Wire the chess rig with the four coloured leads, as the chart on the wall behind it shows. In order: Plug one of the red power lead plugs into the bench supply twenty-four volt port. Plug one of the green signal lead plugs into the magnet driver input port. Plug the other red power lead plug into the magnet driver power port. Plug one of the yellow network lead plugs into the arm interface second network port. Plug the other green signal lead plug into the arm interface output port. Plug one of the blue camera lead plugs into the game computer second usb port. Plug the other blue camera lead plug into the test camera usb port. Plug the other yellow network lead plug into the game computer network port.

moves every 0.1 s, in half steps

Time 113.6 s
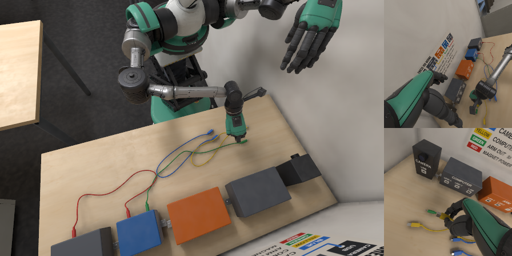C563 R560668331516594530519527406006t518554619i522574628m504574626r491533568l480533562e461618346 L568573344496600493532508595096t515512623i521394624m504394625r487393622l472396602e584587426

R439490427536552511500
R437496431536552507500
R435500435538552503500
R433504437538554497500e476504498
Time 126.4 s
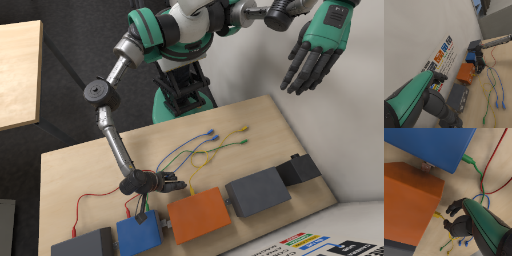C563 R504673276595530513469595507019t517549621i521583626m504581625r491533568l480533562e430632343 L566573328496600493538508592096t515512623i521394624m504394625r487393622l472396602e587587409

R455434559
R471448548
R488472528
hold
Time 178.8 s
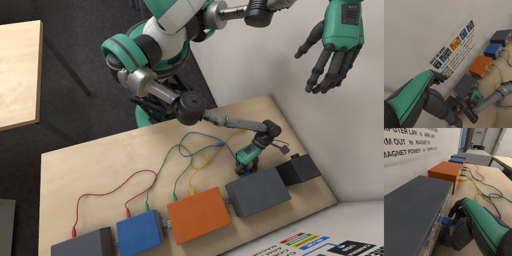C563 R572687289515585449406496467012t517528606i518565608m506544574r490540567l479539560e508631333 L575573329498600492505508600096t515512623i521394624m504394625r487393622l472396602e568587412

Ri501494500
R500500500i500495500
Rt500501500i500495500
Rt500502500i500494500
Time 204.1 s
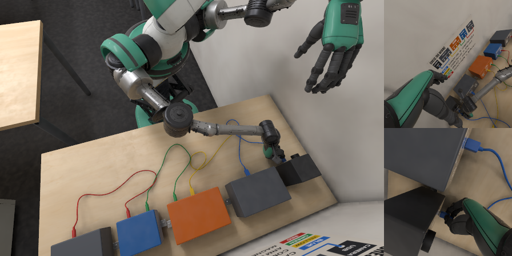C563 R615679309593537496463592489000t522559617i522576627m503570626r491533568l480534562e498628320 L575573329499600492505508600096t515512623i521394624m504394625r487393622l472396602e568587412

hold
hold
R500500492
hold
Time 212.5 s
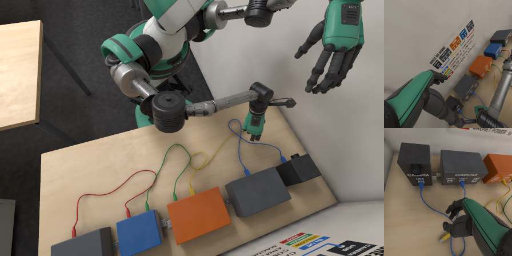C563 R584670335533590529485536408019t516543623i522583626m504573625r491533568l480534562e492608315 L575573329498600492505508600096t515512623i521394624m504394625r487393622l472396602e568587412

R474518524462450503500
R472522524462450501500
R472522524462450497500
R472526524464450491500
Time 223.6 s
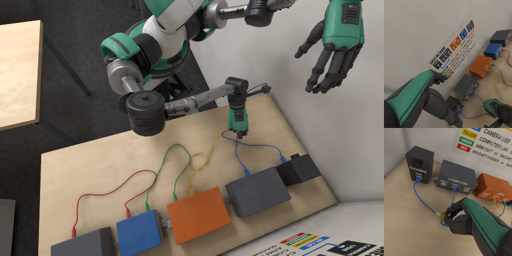C563 R565667335524595520508519402002t520557619i522576628m504572627r491533568l480534562e479599309 L575573329498600492505508600096t515512623i521394624m504394625r487393622l472396602e568587412

R473494456538552503500
R473498456538550499500
R473502456538550495500
R471508456538550491500
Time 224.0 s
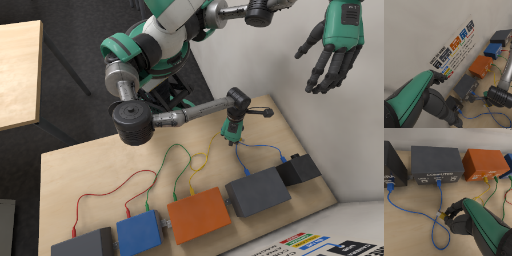C563 R560666325537586536471547417002t520557619i522576628m504572627r491533568l480534562e470604303 L575573329498600492505508600096t515512623i521394624m504394625r487393622l472396602e568587412

R471512456536552487500
R469518457534552483500
R469522459530550479500
R469528461528550476500
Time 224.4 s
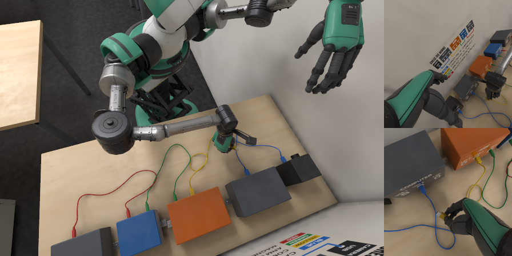C563 R554670317561571536454569444002t520557619i522576628m504572627r491533568l480534562e456611299 L575573329498600492505508600096t515512623i521394624m504394625r487393622l472396602e568587412

R469534461526550472500
R471538464522548472500e420528493
R473538468518544472500e430524499
R478532474514536476500
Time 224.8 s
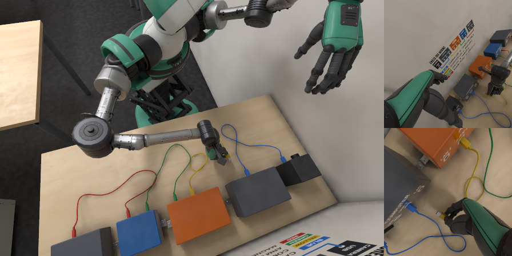C563 R550676310580554524453583469002t520557619i522576628m504572627r491533568l480534562e441617297 L575573329498600492505508600096t515512623i521394624m504394625r487393622l472396602e568588412

R484522480510528482500
R488516490506516490500
hold
hold
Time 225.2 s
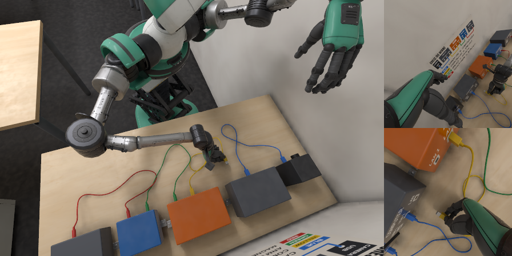C563 R548679307588546515458588479002t520557619i522576628m504572627r491533568l480534562e435619298 L575573329498600492505508600096t515512623i521394624m504394625r487393622l472396602e568587412

hold
hold
R506498480502500500500
R513500462504498502500
R515500452506498502500
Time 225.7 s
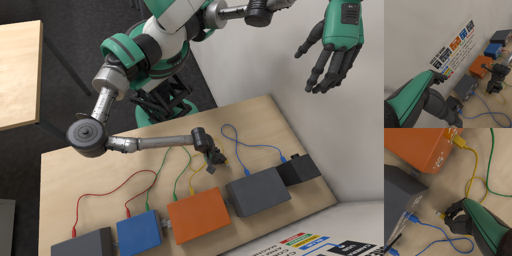C563 R549679305587546516457588480002t520557619i522576628m504572627r491533568l480534562e436620297 L575573329498600492505508600096t515512623i521394624m504394625r487393622l472396602e568587412

R515500456
R513498460504500500500
R511498464
R509498468502498500500
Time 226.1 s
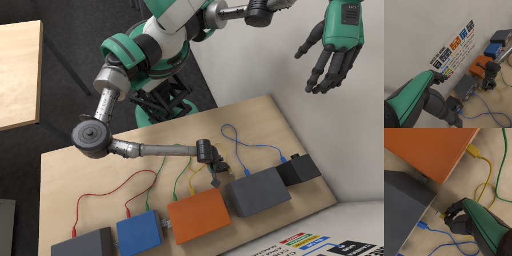C563 R552679295587546518457588483002t520557619i522576628m504572627r491533568l480534562e439620297 L575573329498600492505508600096t515512623i521394624m504394625r487393622l472396602e568587412

R508500474
R506500480
R504500486
hold
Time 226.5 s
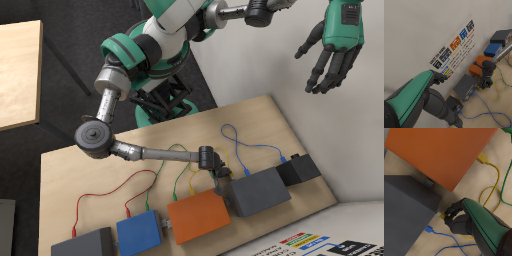C563 R553679291587546519457588483002t520557619i522576628m504572627r491533568l480534562e441621297 L575573329498600492505508600096t515512623i521394624m504394625r487393622l472396602e568587412

R500498498
hold
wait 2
R500500498502502502500
hold
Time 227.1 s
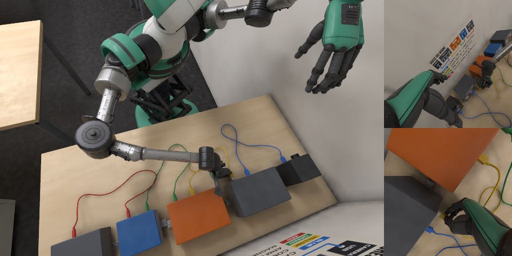C563 R554679290586546519456588483002t520557619i522576628m504572627r491533568l480534562e441621297 L575573329498600492505508600096t515512623i521394624m504394625r487393622l472396602e568587412

R500500496
R500500494
R502500492502500500500
R504500492504500502500
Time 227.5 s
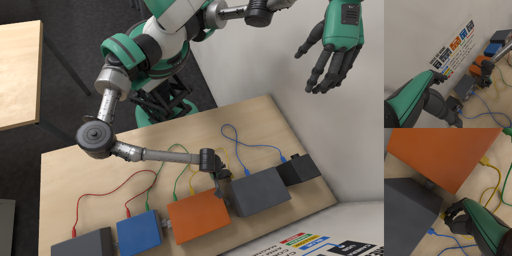C563 R554679289586547519456588484002t520557619i522576628m504572627r491533568l480534562e442621297 L575573329498600492505508600096t515512623i521394624m504394625r487393622l472396602e568587412

R502498492504500502500
R502498494504500502500t502516489
hold
hold
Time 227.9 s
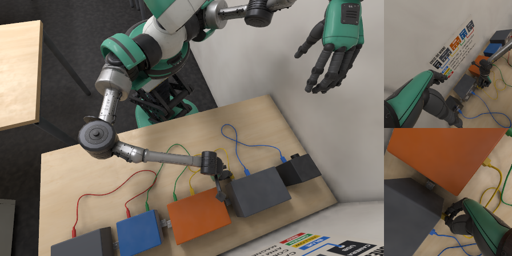C563 R554679288586547521455588486003t519557618i522576628m504573627r491533568l480534562e443621297 L575573329498600492505508600096t515512623i521394624m504394625r487393622l472396602e568587412

R500500496
hold
hold
hold
R498500494504504492500
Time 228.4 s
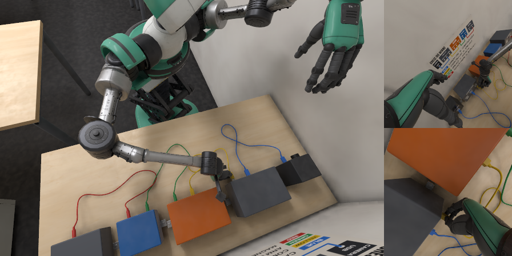C563 R554679288586547521454588487003t519557618i522576628m504573627r491533568l480534562e443621297 L575573329498600492505508600096t515512623i521394624m504394625r487393622l472396602e568587412

R498500490508510490500
R502500488504508504500
R508498490498504520500
R508498490500502510500
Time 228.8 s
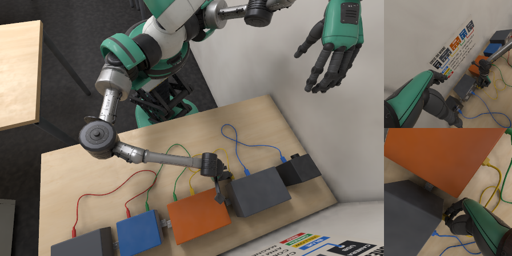C563 R554679287585549519452587491003t518557618i522576628m504573627r491533568l480534562e445621297 L575573329499600492505508600096t515512623i521394624m504394625r487393622l472396602e568587412

R504500490506500492500
R498498490504500490500
R498498490500500500500
hold
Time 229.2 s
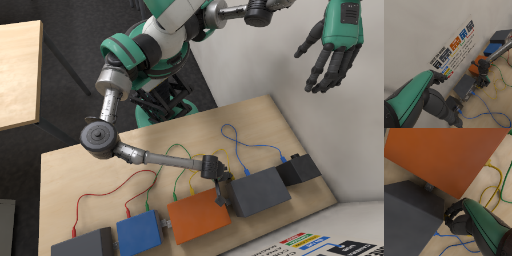C563 R555679286586547520453588493003t518557618i522576628m504573627r491533568l480534562e444622297 L575573329499600492505508600096t515512623i521394624m504394625r487393622l472396602e568587412

hold
hold
hold
R500500490502506492500e490496500
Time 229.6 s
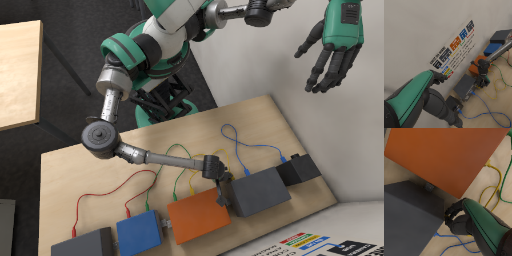C563 R555679286585548520452588493003t518557618i522576628m504573627r491533568l480534562e445621297 L575573329498600492505508600096t515512623i521394624m504394625r487393622l472396602e568587412

R498500490506510490500
R502500488502510504500
R508498490498504520500
R508498490500502510500
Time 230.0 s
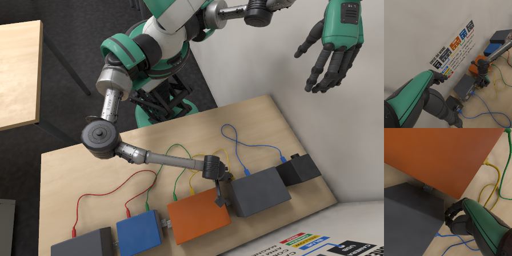C563 R555680286585550517449586497003t517557618i522575628m504574627r491533568l480534562e447620297 L575572329499600492505508600096t515512623i521394624m504394625r487393622l472396602e568587412

R504500488504502492500
R498500486504502490500
R500498486500500498500
R502498488498500502500
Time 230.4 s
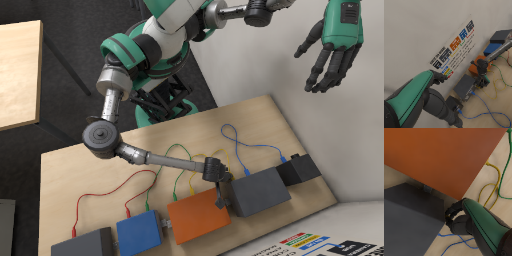C563 R555679286585548519451587500003t517557618i522575628m503574627r491533568l480534562e446621297 L575572329499600492505508600096t515512623i521394624m504394625r487393622l472396602e568587412

hold
hold
hold
R500500488498502490500
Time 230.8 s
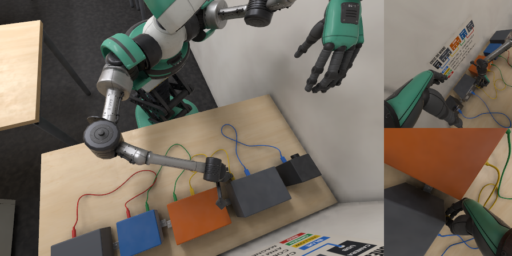C563 R555679286585549519450587500003t517557618i522575628m503574627r491533568l480534562e446621297 L575573329498600492505508600096t515512623i521394624m504394625r487393622l472396602e568587412

R498500486498502486500
R502500486496502502500
R508498486494500518500
R508498486498500510500t506516490
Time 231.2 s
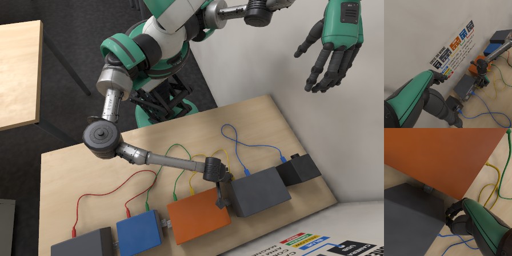C563 R555680286584551518448586499003t516557618i522575628m503574627r491533568l480534562e447621297 L575572329499600492505508600096t515512623i521394624m504394625r487393622l472396602e568587412

R504500484504502492500t508516490
hold
R502498484498502498500t509515490
Rt510516490
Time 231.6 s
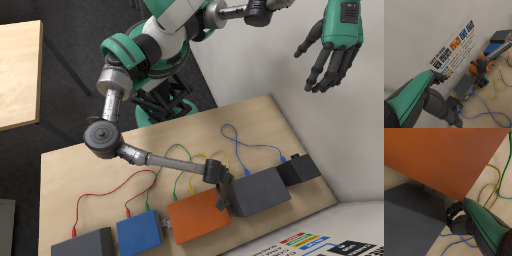C563 R555679285585549519450587502003t517557618i522575628m503574627r491533568l480534562e447621297 L575572329499600492505508600096t515512623i521394624m504394625r487393622l472396602e568587412

hold
hold
R500500490498500498500
hold
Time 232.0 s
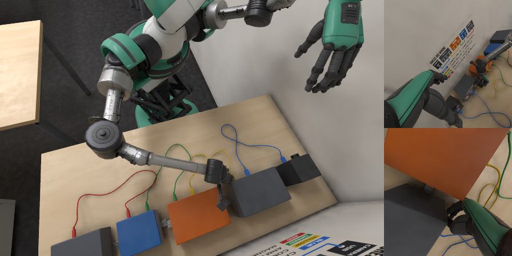C563 R555679285585549519449586501003t518557618i522575628m504574627r491533568l480534562e447621297 L575573329498600492505508600096t515512623i521394624m504394625r487393622l472396602e568587412

hold
R500500496490502498500
R498500502484502494500
R496500506482500492500
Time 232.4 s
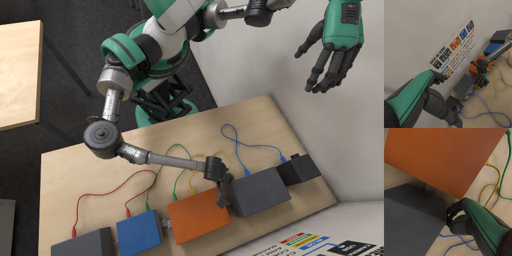C563 R555679285586549516451587497003t520557618i522575628m504573627r491533568l480534562e446621297 L575573329498600492505508600096t515512623i521394624m504394625r487393622l472396602e568587412

R496500508482500494500
R498500506488500496500
R498500504t503517490
Rt501517489
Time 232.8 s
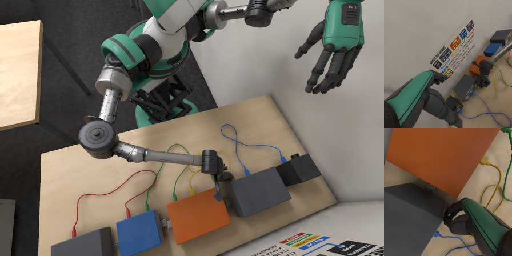C563 R555679286587547512454588490003t522556619i523575628m504572627r491533568l480534562e443620297 L575573329498600492505508600096t515512623i521394624m504394625r487393622l472396602e568587412

Rt500517489
hold
Rt490493503i500511499m500511500
Rt488488504i499513499m500511499
Rt487484505i499513499m500511499
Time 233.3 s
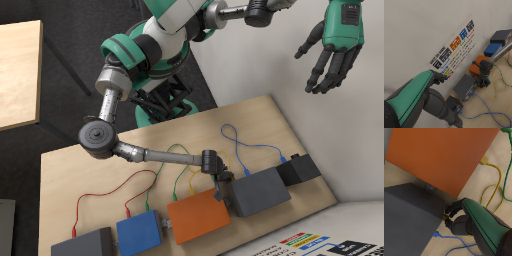C563 R555679286587547513454588490013t514552621i523582628m504579627r491533568l480534562e443620297 L575573329498600492505508600096t515512623i521394624m504394625r487393622l472396602e568587412

Rt495487504i500507499m500504499
Rt505498501i500500499m500499500
Rt508503499m500497500
Ri499498499
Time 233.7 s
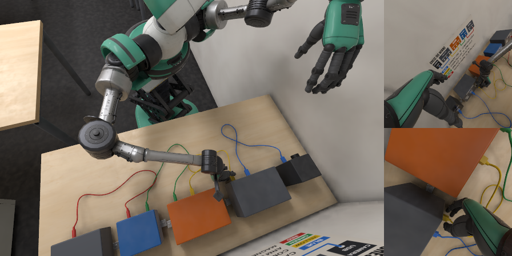C563 R555680286587547512454588490025t515544623i522587627m504581626r491533568l480534562e443620297 L575573329498600492505508600096t515512623i521394624m504394625r487393622l472396602e568587412

Ri499498499m500499499
hold
hold
R484490504
R466478509
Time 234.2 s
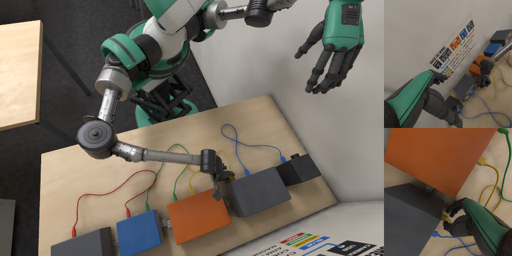C563 R554679286587547513454588490023t516546622i521585626m504581625r491533568l480534562e442620297 L575573329498600492505508600096t515512623i521394624m504394625r487393622l472396602e568587412

R454458521
R451446535
R459442545
R469446547
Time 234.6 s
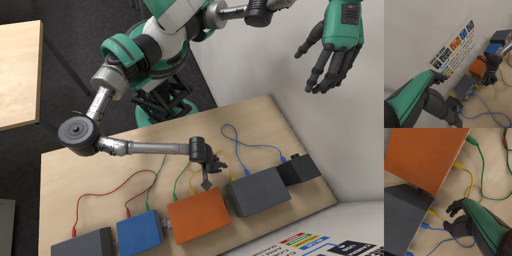C563 R544668294587547512454588490023t516546622i521585626m504581625r491533568l480534562e432618298 L575573329498600492505508600096t515512623i521394624m504394625r487393622l472396602e568587412

R479454542e478484506
R483464534e482482506
R490480520e490490504
hold
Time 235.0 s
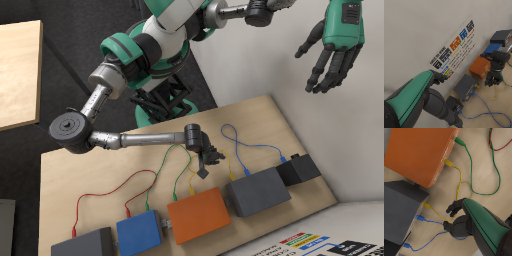C563 R541662299587547512454588490023t516546622i521585626m504581625r491533568l480534562e428615299 L575572329498600492505508600096t515512623i521394624m504394625r487393622l472396602e568587412

hold
hold
hold
R492480510498494510500t499457503i494509500m501467473r500505498l499503499
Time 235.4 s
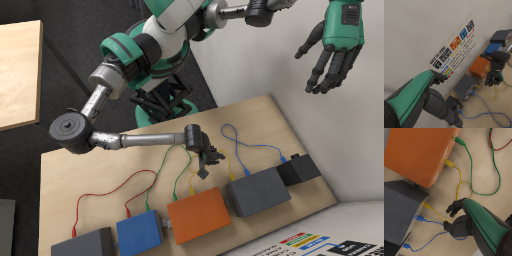C563 R541662299587548513453588490023t516545623i521585626m504580625r491533568l480534562e428615299 L575573329498600492505508600096t515512623i521394624m504394625r487393622l472396602e568587412

R484458522494486520500t499454502m502462453r500505499
R475436536485480532500l500503500
R469426543481474540500
R467422549477472542500m500499491r499502500l500501500
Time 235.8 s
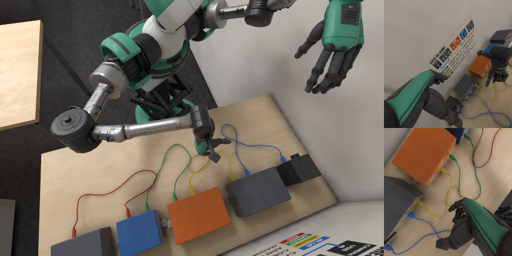C563 R535650306572567519438574473053t515501625i515594626m506543579r491538567l480537561e433610299 L575573329498600492505508600096t515512623i521394624m504394625r487393622l472396602e568587412

R467424549475472542500
R465430551473472542500m500501496e554444509
R465436551471472540500l500501499e550438515
R467444549471474536500r500501499e542430523
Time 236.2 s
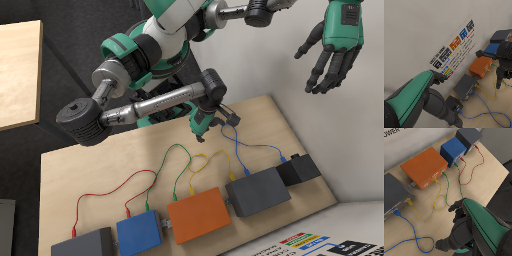C563 R527638316547587515429548449055t515500624i515594626m506544574r490539567l479538560e442599300 L575573329498600492505508600096t515512623i521394624m504394625r487393622l472396602e568587412

R469450545471476532500e531424531
R473460540476480526500r500501500e523430532
R480470530480484520500e518452524
R490482516488490512500
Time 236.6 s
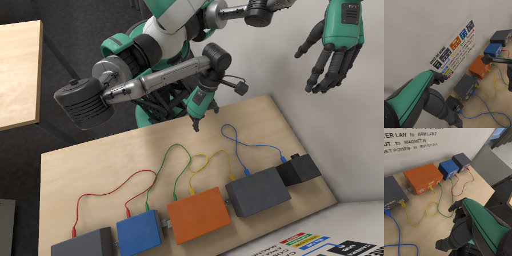C563 R522631323531595506430527433055t515500624i515594626m506544574r490540566l479539560e447586306 L575573329498600492505508600096t515512623i521394624m504394625r487393622l472396602e568587412

hold
hold
R498500500
hold
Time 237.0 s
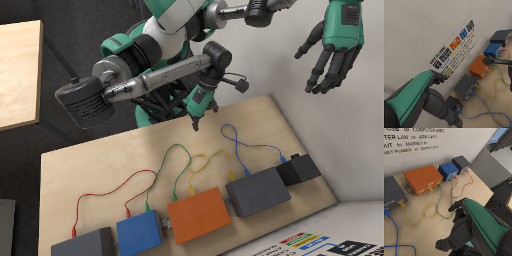C563 R522631323530595505431526433055t515500624i515594626m506544574r490540566l479539560e448585307 L575573329498600492505508600096t515512623i521394624m504394625r487393622l472396602e568587412

hold
hold
hold
hold
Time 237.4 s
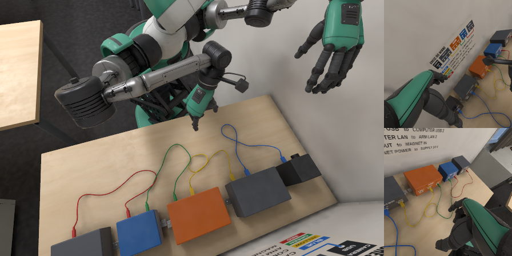C563 R522631323530595505431526433055t515500624i515594626m506544574r490540566l479539560e448585306 L575573329498600492505508600096t515512623i521394624m504394625r487393622l472396602e568587412

hold
hold
hold
hold
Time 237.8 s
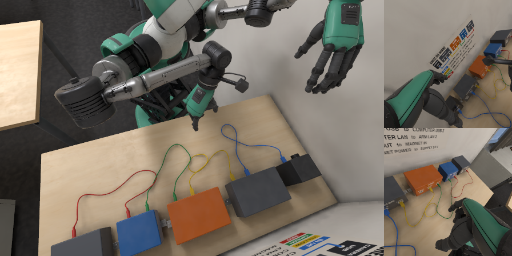C563 R522631323530595505431526433055t515500624i515594626m506544574r490540566l479539560e448585306 L575573329498600492505508600096t515512623i521394624m504394625r487393622l472396602e568587412

done
